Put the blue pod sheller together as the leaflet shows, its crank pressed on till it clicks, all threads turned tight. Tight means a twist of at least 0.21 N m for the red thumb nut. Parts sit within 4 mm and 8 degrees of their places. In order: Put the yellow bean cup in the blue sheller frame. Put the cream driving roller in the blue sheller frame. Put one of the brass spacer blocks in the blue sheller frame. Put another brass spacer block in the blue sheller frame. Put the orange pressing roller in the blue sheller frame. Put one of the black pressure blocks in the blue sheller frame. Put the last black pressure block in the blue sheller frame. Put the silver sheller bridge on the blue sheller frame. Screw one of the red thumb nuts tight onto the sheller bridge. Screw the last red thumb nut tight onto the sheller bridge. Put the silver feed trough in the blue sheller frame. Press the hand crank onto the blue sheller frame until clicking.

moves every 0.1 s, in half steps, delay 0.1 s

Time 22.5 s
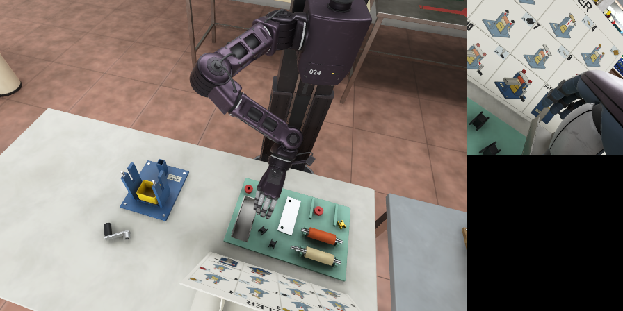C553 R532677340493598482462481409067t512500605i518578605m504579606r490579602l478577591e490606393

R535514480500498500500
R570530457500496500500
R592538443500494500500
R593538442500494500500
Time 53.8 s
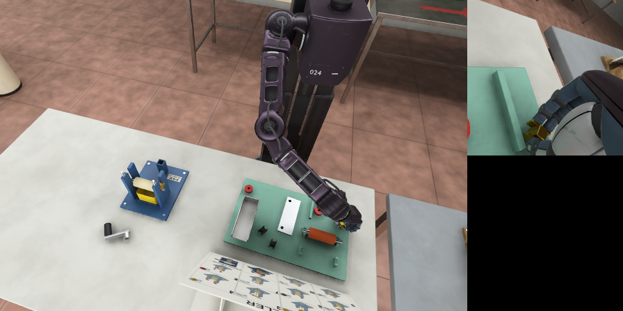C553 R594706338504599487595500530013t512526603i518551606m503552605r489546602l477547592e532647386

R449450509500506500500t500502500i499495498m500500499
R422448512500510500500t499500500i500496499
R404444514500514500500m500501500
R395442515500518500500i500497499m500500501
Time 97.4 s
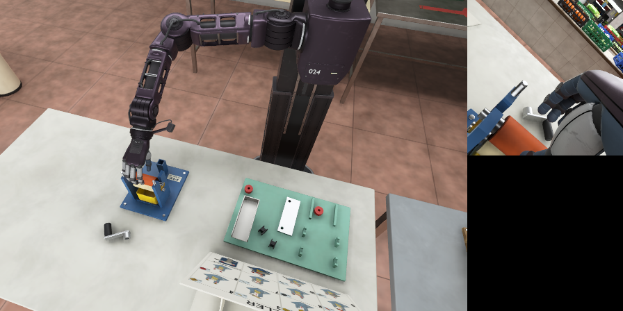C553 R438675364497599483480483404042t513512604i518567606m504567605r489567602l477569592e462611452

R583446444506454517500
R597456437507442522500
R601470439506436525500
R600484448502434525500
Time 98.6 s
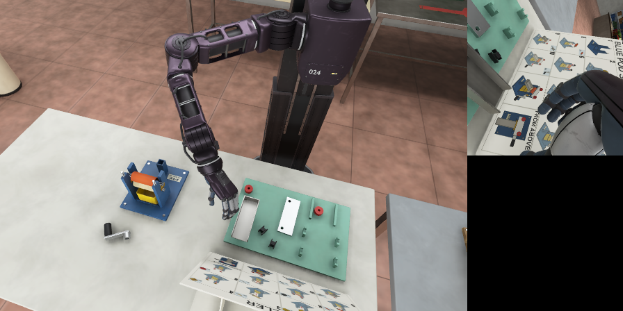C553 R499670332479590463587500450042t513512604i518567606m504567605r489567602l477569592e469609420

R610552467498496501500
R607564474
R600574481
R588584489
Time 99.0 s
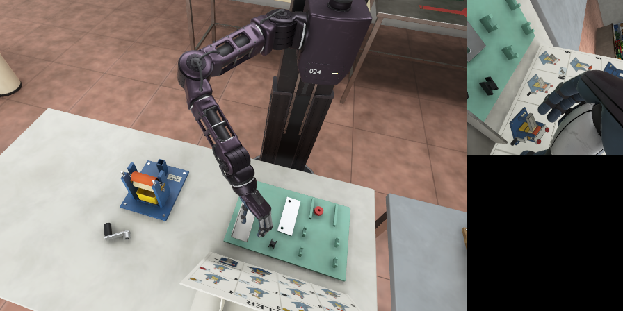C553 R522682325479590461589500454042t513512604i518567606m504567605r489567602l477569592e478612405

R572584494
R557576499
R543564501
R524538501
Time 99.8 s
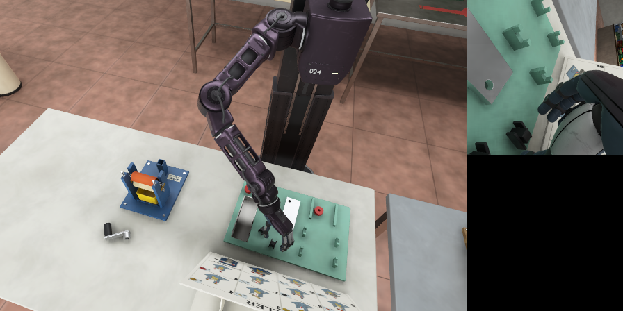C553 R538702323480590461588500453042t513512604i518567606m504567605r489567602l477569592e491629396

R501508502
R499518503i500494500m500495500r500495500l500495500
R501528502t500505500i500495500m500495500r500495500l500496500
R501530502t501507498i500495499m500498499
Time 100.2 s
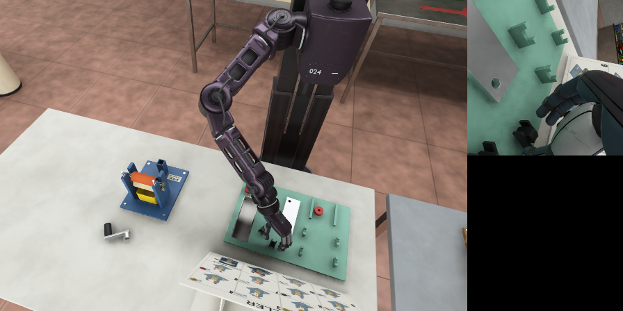C553 R537705323480590461588500453032t512517605i518561606m504561605r489562602l477563592e492630396

R501520502t500503500i500498500m500498500r500498500
R501506502l500499500
hold
Rt500499500
Rt500506500i500495500m500495500r500495500l500495500
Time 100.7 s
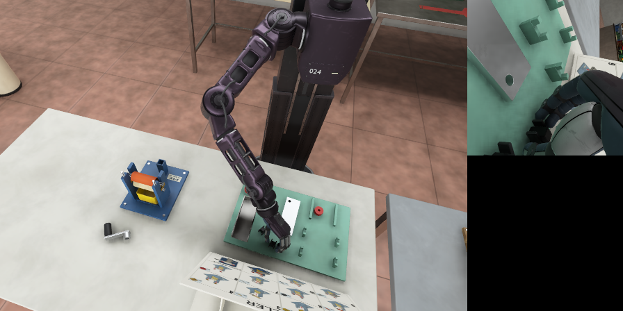C553 R537709323480590461588500453025t513520605i518558605m504559605r489559602l477561592e493633396

R503502501
Ri500495500m500495500r500495500l500495500
Rt500503499i500497499m500499500r500497500l500497500
R499500503t501508497i500494498m500498499r500494500l500493500
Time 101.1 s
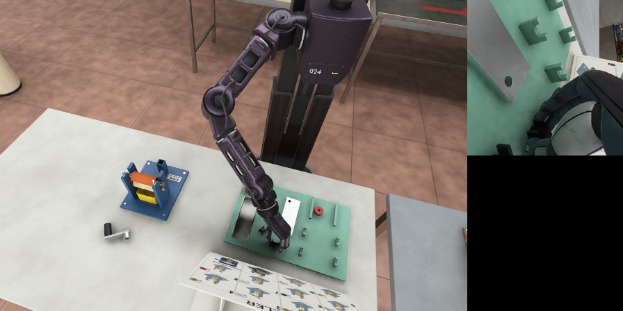C553 R538709323480590461589500453016t513525605i518554606m504554605r489554602l477556592e493633396

Rt501513496i500492498m500497499
hold
Rt501509497i500494498
Rt501510497i500493498r500499500
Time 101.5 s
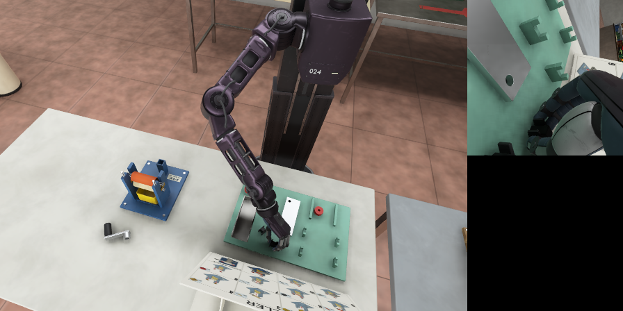C553 R537709323480590461588500453013t513528604i518553605m504554605r489549602l477550592e493633396

Rt501507498i500494498
R501488502
R501474502t501509497i499493498
R501458502496500498500t501508498i499494499
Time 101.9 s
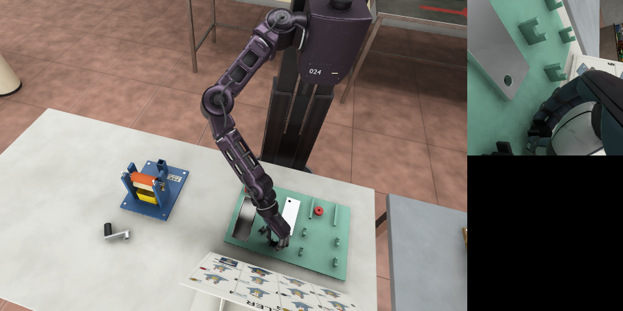C553 R537707323480590461588500453014t513527604i518553605m504554605r489548602l477549592e493632396

R499444503490500495500
R493422507480498491500t501507498
R483406514473498491500
R466400522467498490500t501505498i500496498m500498499
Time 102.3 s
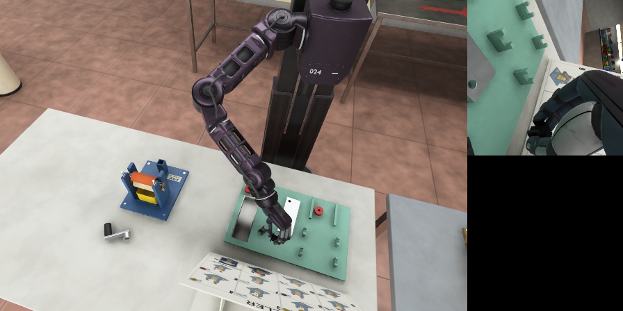C553 R536694324484586452589492454014t513527604i517553606m504554605r489548602l477549592e486629400

R451398527464498488500t500505499
R430412536465496487500i500496499
R416430540469496489500t501509498i500495499
R404450543474494493500t501514496i500492498m500497499
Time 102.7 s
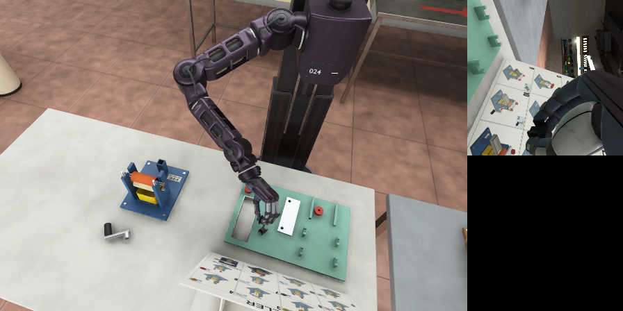C553 R524674329491573432588474460014t513526604i518553605m504553605r489548602l477549592e473627417

R394466547482494498500t501512496i500493498
R391482549490494499500t501510497r500499500
R393492548498494501500t501507498i499494498
R392496546507494507500t501506498
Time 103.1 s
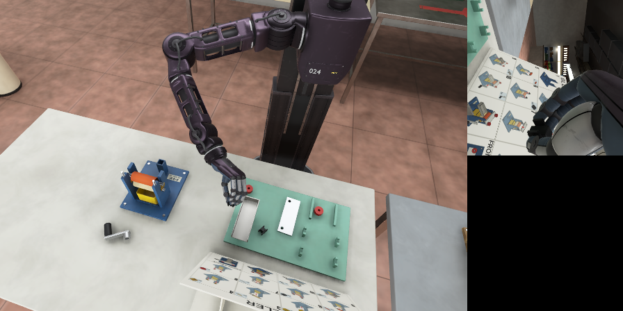C553 R501667339496564424589468468013t513528604i518553605m503554605r489548602l477549592e465616434

R392498546515494509500t501505499i499495499m500497499e489474543
R393500545524492511500i500496499e495490537
R392500546530492514500t501507498e497494525
R390498543534494516500m500499500e499494510
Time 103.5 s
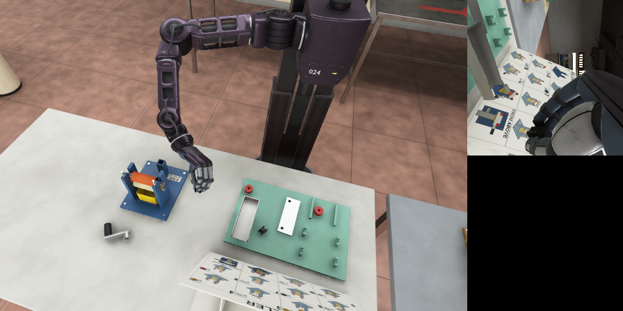C553 R478667350496573432593477470014t513526605i517553605m503553605r489547602l477549592e462610443

R395496540537494517500t500505499i500497499
R404496536533494514500t500504499
R418496532528496513500
R439504523520498509500t500504499
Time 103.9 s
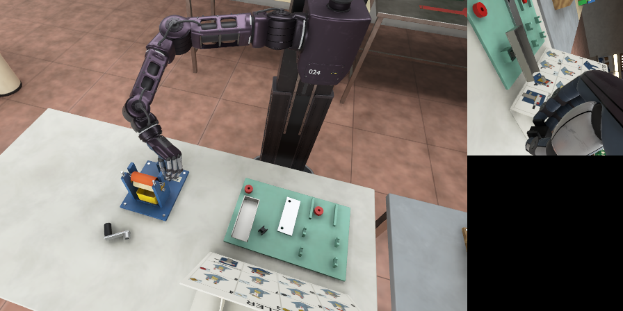C553 R457667359491586451595494471014t513526604i518553605m503553605r489547602l477549592e462608443

R456514517514498507500
R478526507
R496530500
R502520499
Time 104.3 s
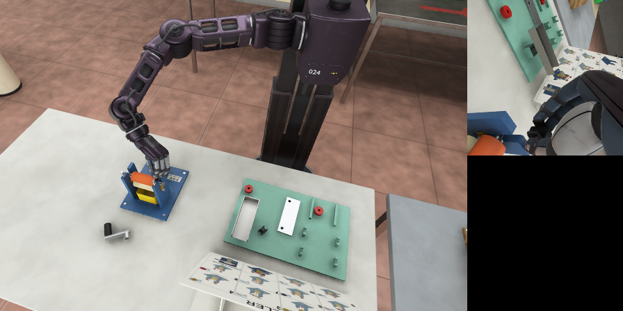C553 R448671363488590458596500472015t512526604i518553605m503553605r489547602l477549592e463609438

hold
hold
R503498501
hold
R501500502497498499500
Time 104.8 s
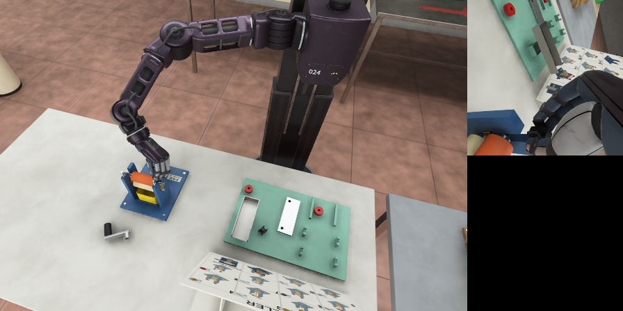C553 R448673363488590458596500472015t512526604i518553605m503553605r489547602l477549592e463609437

R501504502496494500500
R501514502496494500500
R503520501
R503514501
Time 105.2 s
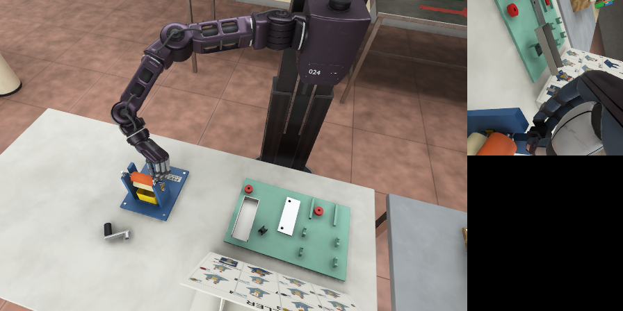C553 R448675363489589455597499475015t512526604i518553605m503553605r489547602l477549592e464610437

hold
hold
hold
hold
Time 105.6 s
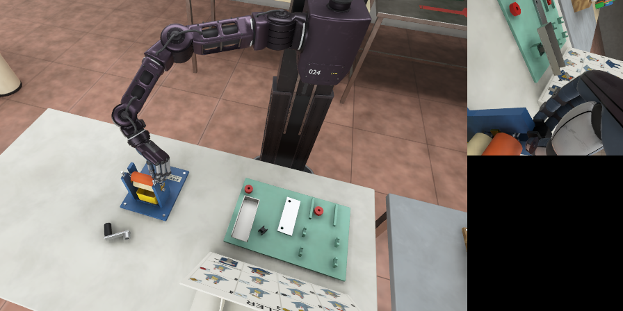C553 R448676363489589455597499475015t512526604i518553605m503553605r489547602l477549592e464611436

hold
R501500502
hold
hold
hold
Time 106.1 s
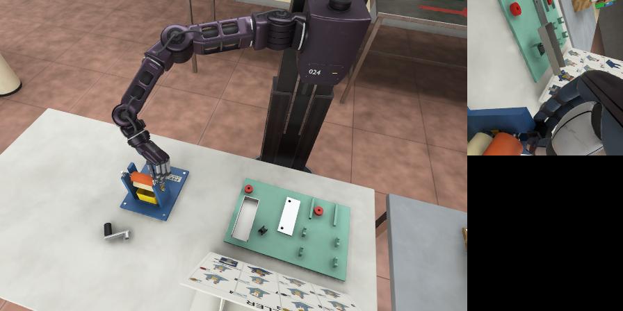C553 R448677363489589455597499475015t512526604i518553605m503553605r489547602l477549592e464611436

hold
R503502501
R503508501
R501512502
hold
R503502501
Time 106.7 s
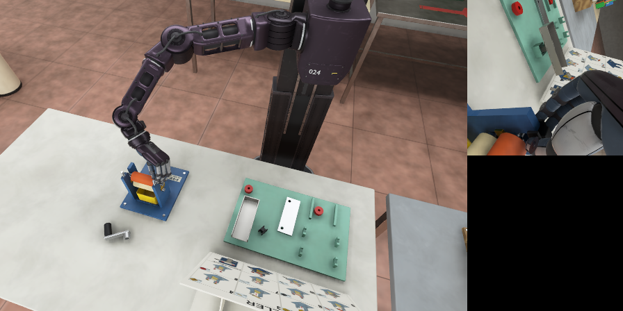C553 R448678363489589455597499475015t513526604i518553605m503553605r489547602l477549592e464612435

Rt501504499m500498499
hold
Rt501503499i500498499
Rt500501500i500499500m500499500
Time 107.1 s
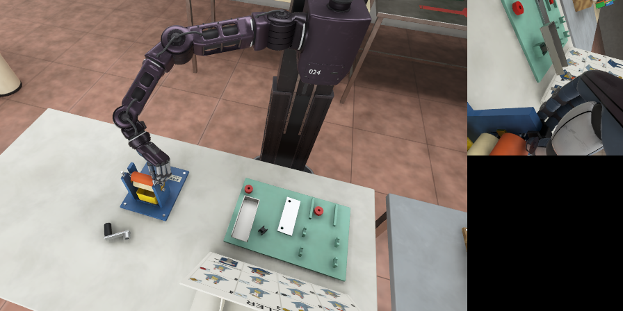C553 R448678363489589455597499475014t512526604i518553605m503553605r489547602l477549592e464612435

R503498501t500499500i500501500m500501500r500501500l500501500
Rt500497500i500503500m500504500r500504500l500504500
R501500502t500495500i500505500m500506500r500506500l500506500
Rt500492500i500507500m500507500r500509500l499511500
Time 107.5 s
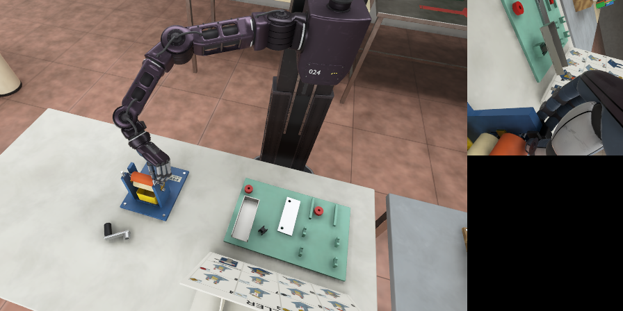C553 R448678363489589455597499475017t512525604i518554605m503555605r489548602l477551592e464612435

R503496501i500504500m500504500r500509500l500509500
R503484501t501494500r500508500l500507500
R506472498t501498500
R522464493t501500500r500502500l500501500
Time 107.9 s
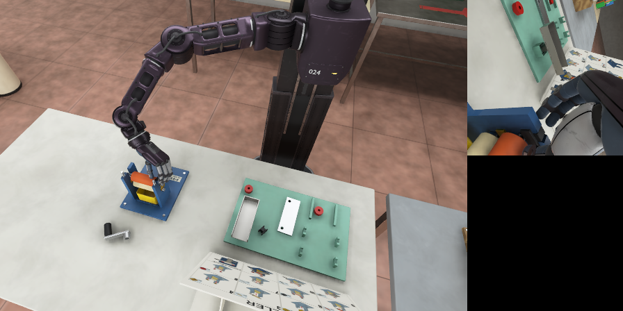C553 R448677363489589455597499475030t512518604i518560605m503561605r489559602l477561592e464611436

R541464486t500501500
R567470475
R589478469
R606482469501502497500
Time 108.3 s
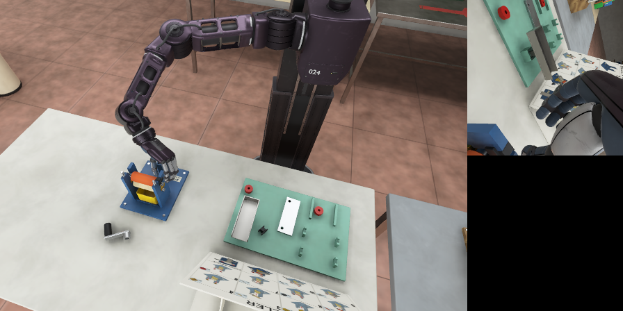C553 R455671360489589455597499474030t513518604i518560605m503561605r489561602l477562592e463609439

R617486475500504493500
R618492481498510478500
R618498483497518462500
R610510479500524455500
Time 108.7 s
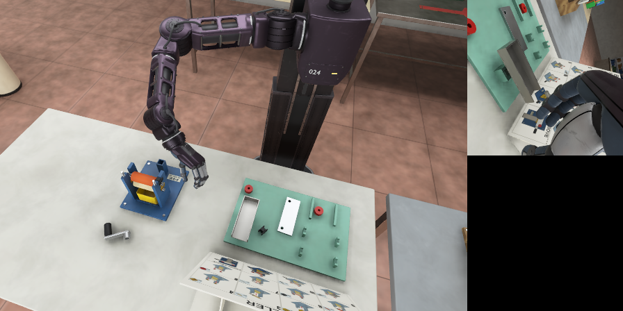C553 R479668354493589455595493471030t513518604i518560605m503561605r489561602l477562592e463608440

R609524473505526456500
R608538464515528464500
R602548458524530478500
R599556455531530492500
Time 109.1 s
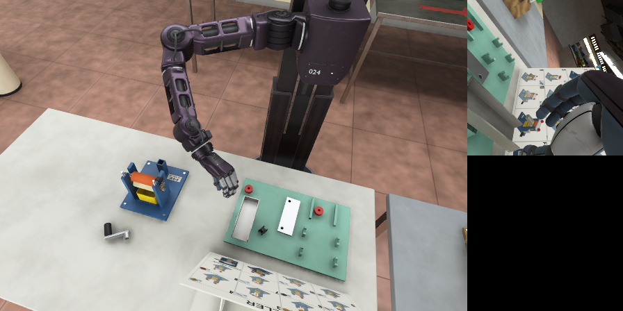C553 R502673348512590459582468453030t513518604i518560605m503561605r489561602l477562592e464611433

R594556454532528505500
R565542465525520513500
R540526477516512514500
R527518487509508511500
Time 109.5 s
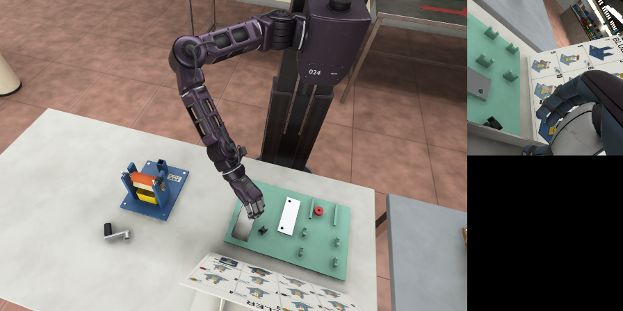C553 R520684339505597477571480433030t513518604i518560605m503561605r489561602l477562592e476604409

R527516487508508509500
R529516486508508509500
R531520485509508511500e538498463
R532536487513508513500e542514461
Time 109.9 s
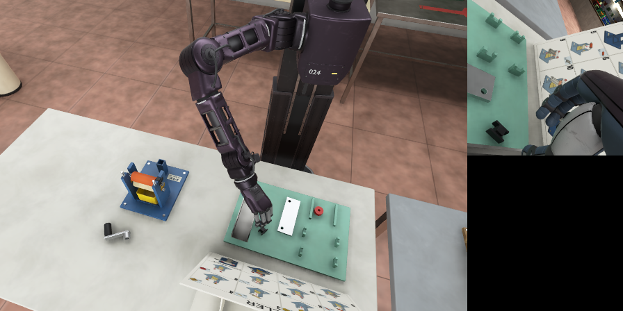C553 R525688336498599484568490427030t513518604i518560605m503561605r489561602l477562592e485599398

R533554488513506513500e547530458
R523560492508504509500e534540471
R509552499e511548488
R501530502e499530498
